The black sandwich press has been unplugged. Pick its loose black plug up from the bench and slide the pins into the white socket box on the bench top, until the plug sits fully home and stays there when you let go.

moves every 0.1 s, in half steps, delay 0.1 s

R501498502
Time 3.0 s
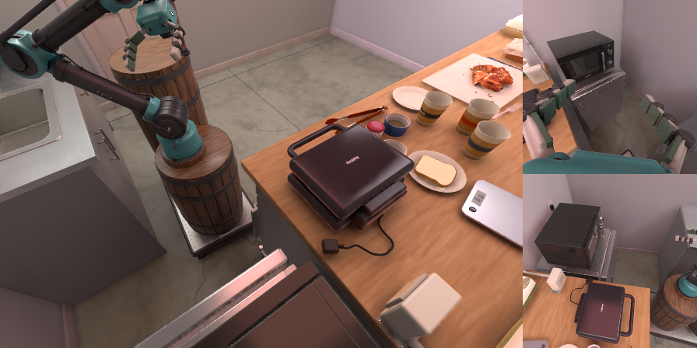C552 R432573385500540408403523510116

R508502494502502499500
R518506484505502496500
R532510473508504491500
R541514461511506489500
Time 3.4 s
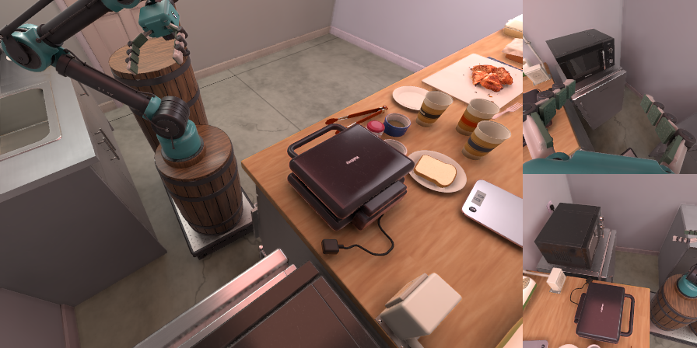C552 R436574381499543410404526514116

R546518454513506487500
R554522446518506484500
R562526437520508480500
R568528432521510478500
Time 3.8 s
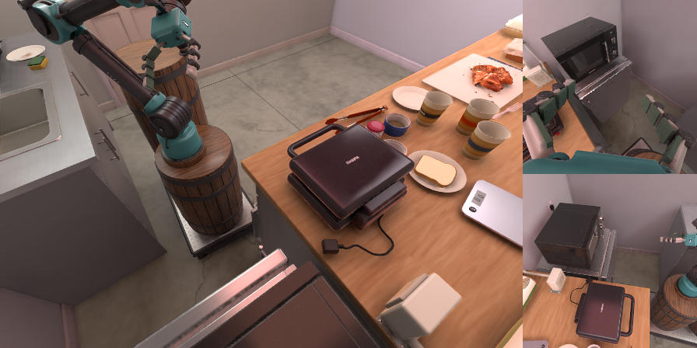C552 R447580369499555416409534523116

R568530432523510477500
R568532432523510477500
R568532434523510477500
R568532434524510476500
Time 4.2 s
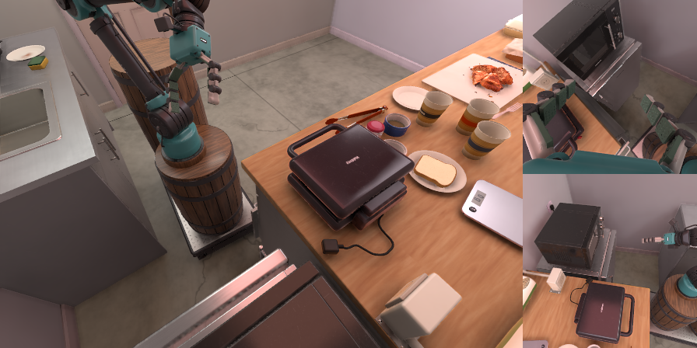C552 R462587354502568427418543538116

R567532436526512475500
R565534437526512475500
R565534440526512475500
R563534444526514472500
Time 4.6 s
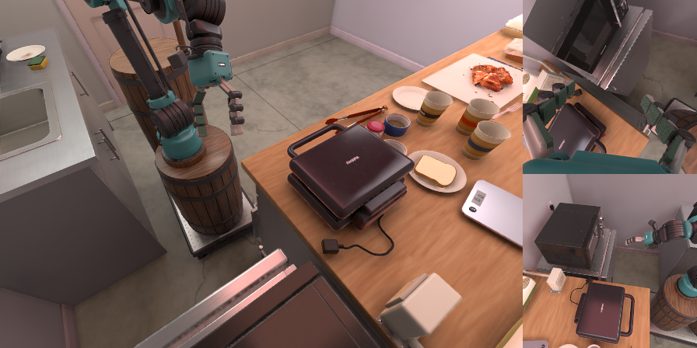C552 R476595340509580441431548554116

R560534446528514471500
R556536449529512472500
R554536453529514472500
R549532459528514474500
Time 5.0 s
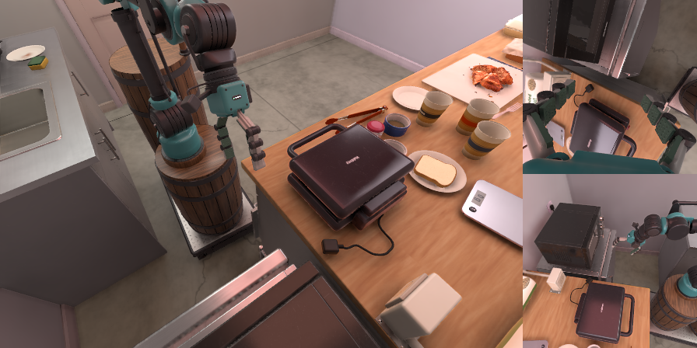C552 R489603328522588458448547572116

R543528467524512476500
R530520477518508481500
R517512487511504489500
R506506495505502494500
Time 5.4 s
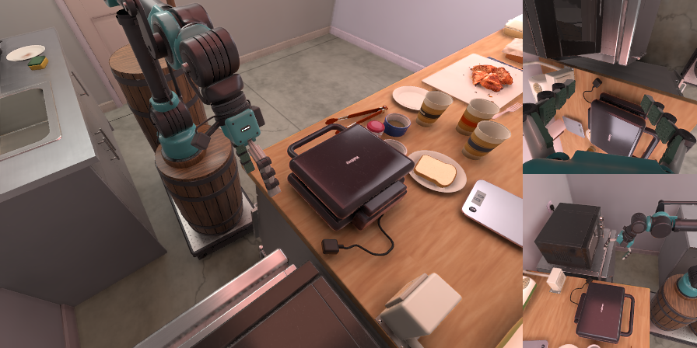C552 R496608322531590469459542581116

hold
R500498503
hold
hold
hold
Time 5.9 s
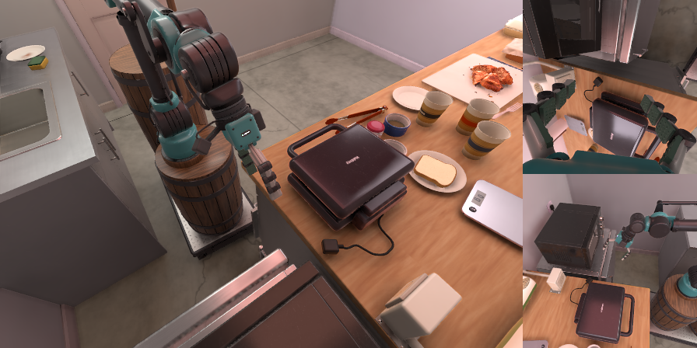C552 R497609322532590470460542582116

hold
R498496501
R500494503
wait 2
R508508494505502496460
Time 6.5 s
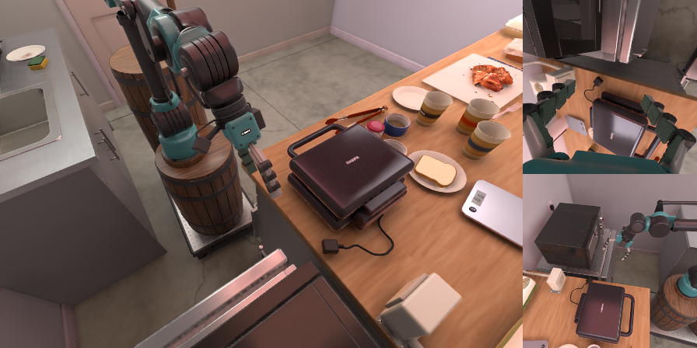C552 R497609322532590470460542582116

R519518485509504493460
R536534475515508486460
R550548466518512481500
R555556463523512477460
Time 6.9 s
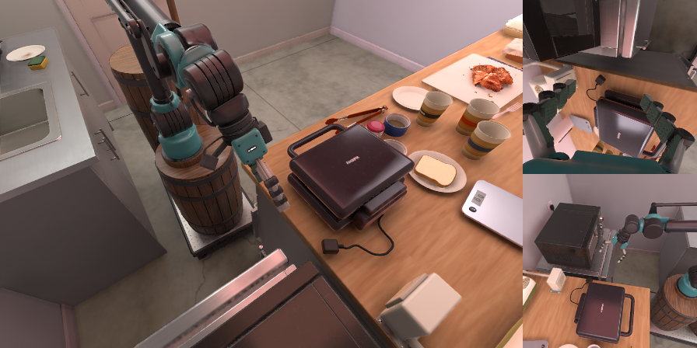C552 R504616317539589477469536588106

R556558464524512476460
R553558467526514475465
R552558472528514474500
R550556476528514474500
